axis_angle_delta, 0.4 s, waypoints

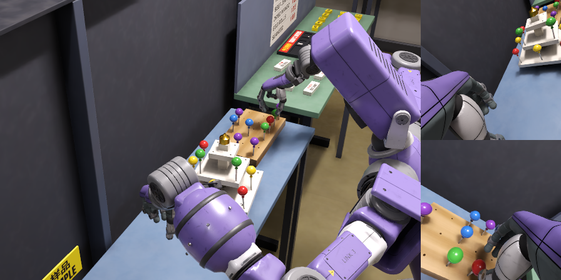R 512 -355 118, 0 1 -100, 100 -9 0, 28, tips 15 25 125, 23 68 125, 6 69 125, -10 40 66. L 489 360 216, 0 0 -100, -77 64 0, 42, tips 15 -18 124, 24 -75 126, 6 -75 126, -10 -41 66. Camera 50 1063 980, 36 -75 -55, -90 -44 2

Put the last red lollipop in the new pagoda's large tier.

right position: 0.0 0.2 -2.8; rotation: -0.96 -0.27 -0.06 0.5; gripper: 2.7; thumb: 0.0 0.2 0.0; index: 0.0 -0.1 0.0; middle: 0.0 -0.1 0.0; ring: 0.0 0.1 -0.1
left gripper: 4.2; thumb: 0.0 0.0 0.0; index: 0.0 0.0 0.0; middle: 0.0 0.0 0.0; ring: 0.0 0.0 0.0
